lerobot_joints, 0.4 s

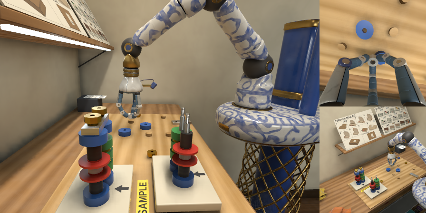R joints -6 43 -28 91 24 51 -86, 560 -116 82, 1 0 -100, 56 83 0, 19, tips 0 -17 146, 15 9 146, -15 9 146. Torso joints 526. Base. Camera 713 600 300, -35 -91 -25, -94 35 4
{"j1.pos": -6.1, "j2.pos": 43.2, "j3.pos": -27.6, "j4.pos": 91.3, "j5.pos": 24.0, "j6.pos": 51.0, "j7.pos": -86.0, "grip.pos": 14, "thumb_x.pos": 0.0, "thumb_y.pos": -17.4, "thumb_z.pos": 146.4, "index_x.pos": 15.5, "index_y.pos": 9.2, "index_z.pos": 146.0, "middle_x.pos": -15.3, "middle_y.pos": 8.8, "middle_z.pos": 145.9, "t1.pos": 525.8, "forward.pos": 0.0, "left.pos": 0.0, "turn_left.pos": 0.0}

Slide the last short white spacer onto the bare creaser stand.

{"j1.pos": -17.9, "j2.pos": 35.1, "j3.pos": -29.5, "j4.pos": 95.7, "j5.pos": 20.2, "j6.pos": 54.4, "j7.pos": -79.3, "grip.pos": 3, "thumb_x.pos": 0.0, "thumb_y.pos": -2.5, "thumb_z.pos": 139.2, "index_x.pos": -3.1, "index_y.pos": -1.7, "index_z.pos": 134.9, "middle_x.pos": 3.3, "middle_y.pos": -1.9, "middle_z.pos": 135.0, "t1.pos": 525.9, "forward.pos": 0.0, "left.pos": 0.2, "turn_left.pos": 0.0}
